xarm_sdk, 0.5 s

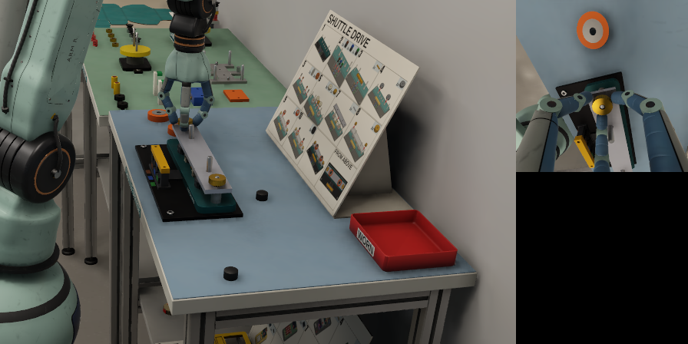R 281 261 69, -1 0 -100, 71 -70 -1, 33, tips 0 -25 147, 21 12 146, -21 12 146. Base. Camera -57 -1230 639, 29 87 -40, 96 -29 8
arm.set_servo_cartesian([281.0, 260.6, 69.0, -179.5, 0.5, 45.4])
arm.set_gripper_position(196)
arm.move_thumb(0.0, -24.9, 146.8)
arm.move_index(21.0, 12.1, 146.2)
arm.move_middle(-20.8, 11.9, 146.1)
base.move(0.0, 0.0, 0.0)

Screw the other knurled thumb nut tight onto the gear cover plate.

arm.set_servo_cartesian([281.0, 260.7, 69.0, -179.3, -0.1, 108.4])
arm.set_gripper_position(203)
arm.move_thumb(0.0, -24.5, 146.7)
arm.move_index(20.9, 11.9, 146.1)
arm.move_middle(-21.6, 12.6, 147.0)
